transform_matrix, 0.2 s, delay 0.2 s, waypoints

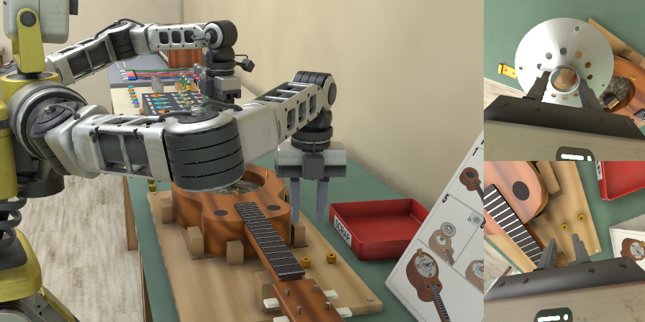R 397 -368 97, 0 0 -100, 89 -47 0, 30. L 461 64 143, 0 0 -100, -1 -100 0, 56. Base. Camera -146 -1092 485, 47 82 -31, 87 -50 0
right matrix: 0.465 0.885 -0.002 0.397 0.885 -0.465 0.002 -0.368 0.001 -0.002 -1.000 0.097; gripper: 0.030
left matrix: 1.000 -0.015 -0.002 0.461 -0.015 -1.000 -0.003 0.064 -0.001 0.003 -1.000 0.143; gripper: 0.056
base: 0.000 0.000 0.000

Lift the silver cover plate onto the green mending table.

right matrix: 0.472 0.882 -0.002 0.396 0.882 -0.472 0.000 -0.368 -0.001 -0.002 -1.000 0.097
left matrix: 0.993 0.117 0.001 0.495 0.117 -0.993 -0.004 0.145 0.000 0.004 -1.000 0.111; gripper: 0.046
base: -0.001 0.000 0.000
